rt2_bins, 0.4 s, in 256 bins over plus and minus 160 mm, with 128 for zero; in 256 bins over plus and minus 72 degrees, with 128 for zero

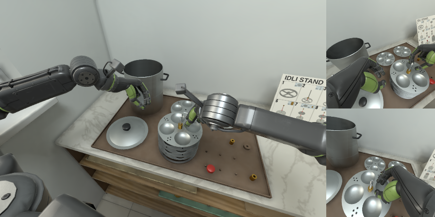R 458 86 1050, 0 38 -93, 100 -9 -4, 20, tips 15 30 124, 23 64 126, 6 65 125, -10 40 66, -22 39 59. L 431 255 1099, -1 -50 -87, -100 0 1, 12, tips 15 -34 124, 24 -60 125, 6 -60 125, -10 -40 66, -22 -39 59. Base. Camera 99 35 1441, 67 29 -68, 40 -92 0

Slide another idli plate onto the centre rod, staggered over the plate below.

0 172 117 163 148 155 86 204 128 127 128 128 127 128 128 127 129 128 128 128 128 128 128 137 119 124 129 126 129 223 128 128 128 128 128 128 128 128 128 128 128 128 128 128 128 128 128 128
